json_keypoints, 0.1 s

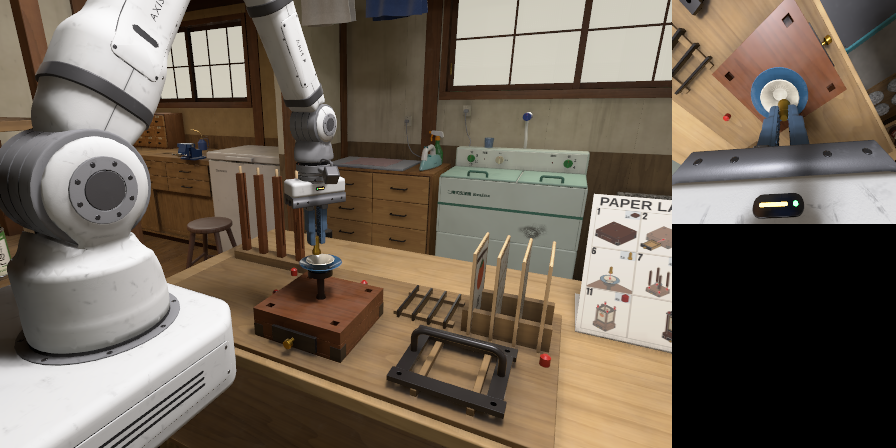R 485 -21 209, 0 1 -100, -84 54 0, 11. Base. Camera -166 -444 482, 83 48 -30, 50 -87 -2
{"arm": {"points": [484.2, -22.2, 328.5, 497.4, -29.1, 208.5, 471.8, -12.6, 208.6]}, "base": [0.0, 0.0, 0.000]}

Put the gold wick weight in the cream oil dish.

{"arm": {"points": [485.8, -27.6, 327.3, 494.8, -32.4, 207.3, 478.0, -21.5, 207.3]}}
